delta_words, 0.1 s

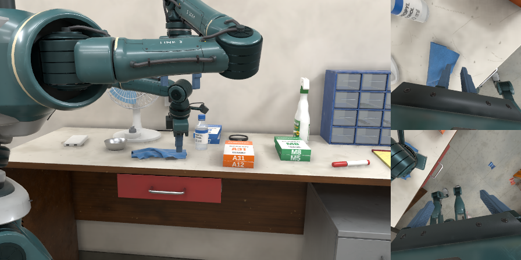R -41 75 905, 0 100 0, 72 0 -69, 110. L -56 309 1128, -5 95 32, 14 32 -94, 24. Base. Camera 469, 0 22 98, 100 -1 0

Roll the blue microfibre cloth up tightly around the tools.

R right 0 tipaway 0 L left 29 up 4 near 1 tipnear 3 tipright 1 B500500500
